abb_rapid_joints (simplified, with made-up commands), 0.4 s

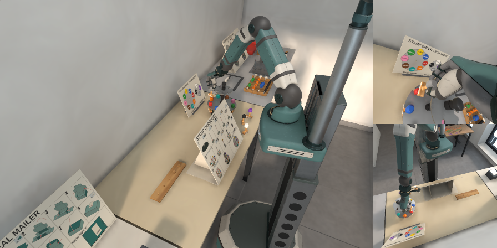R joints 48 42 106 -5 0, 468 -428 241, 0 0 -100, 67 -74 0, 20, tips 15 27 124, 23 62 125, 6 62 125. Torso joints 796. Base. Camera 232 1128 1139, 20 -77 -61, -97 -26 1
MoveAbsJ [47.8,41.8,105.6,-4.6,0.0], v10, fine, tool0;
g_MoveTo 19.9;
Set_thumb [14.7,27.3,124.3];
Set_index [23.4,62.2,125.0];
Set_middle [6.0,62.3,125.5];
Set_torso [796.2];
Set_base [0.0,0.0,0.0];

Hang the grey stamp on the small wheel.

MoveAbsJ [49.5,43.0,105.3,-5.3,-0.6], v50, fine, tool0;
g_MoveTo 5.1;
Set_thumb [15.0,35.7,122.3];
Set_index [22.8,58.6,124.0];
Set_middle [5.9,56.4,123.4];
